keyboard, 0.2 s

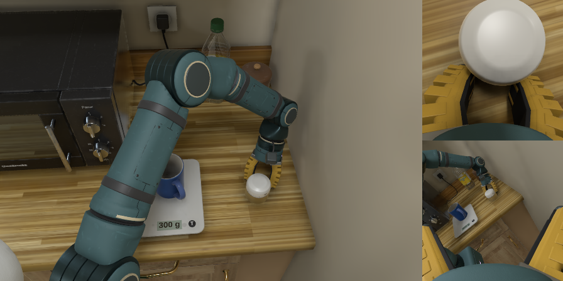R 148 507 -67, 20 20 96, 89 38 -27, 87. L 155 803 518, -16 88 -45, -94 0 34, 37. Camera 822, 2 78 63, 100 -3 0

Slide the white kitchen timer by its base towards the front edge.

L> a5 s6 e4 x2
